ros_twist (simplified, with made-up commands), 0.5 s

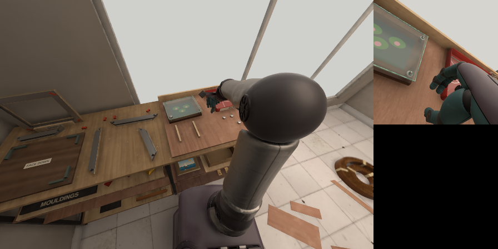R 556 -19 103, -2 0 -100, 100 9 -2, 33, tips 14 23 124, 24 70 125, 6 71 125, -10 41 66, -22 39 60. Base. Camera 18 150 610, 64 -3 -77, -5 -100 0

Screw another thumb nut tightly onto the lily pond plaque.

twist: {linear: {x: 0.014, y: -0.196, z: -0.005}, angular: {x: 0.01, y: 0.00, z: 1.30}}
gripper: {position: 0.033}
thumb: {thumb_x: 0.000, thumb_y: 0.000, thumb_z: 0.000}
index: {index_x: 0.000, index_y: 0.000, index_z: 0.000}
middle: {middle_x: 0.000, middle_y: 0.000, middle_z: 0.000}
ring: {ring_x: 0.000, ring_y: 0.000, ring_z: 0.000}
little: {little_x: 0.000, little_y: 0.000, little_z: 0.000}
cmd_vel: {linear: {x: 0.000, y: 0.000}, angular: {z: 0.000}}
